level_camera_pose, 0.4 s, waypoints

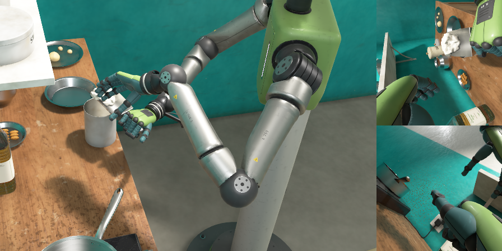R -95 1067 1176, -55 60 -58, -24 -78 -58, 0, tips 66 95 80, 22 41 60, 5 38 54, -12 39 47, -28 42 60. L -142 886 1131, -73 60 -32, 36 -7 -93, 91, tips 15 6 124, 21 -100 125, 4 -99 125, -12 -99 122, -27 -97 106. Camera 1179, 6 64 77, 100 -9 0
R476767544445560442476422442000t500500500i500500500m500500500r500500500l500500500 L465722533427560468536493407091t500500500i500500500m500500500r500500500l500500500

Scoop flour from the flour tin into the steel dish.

R472764554444560442482424438000t499501500i500501497m500503500r500501500l500500499 Ll499498499
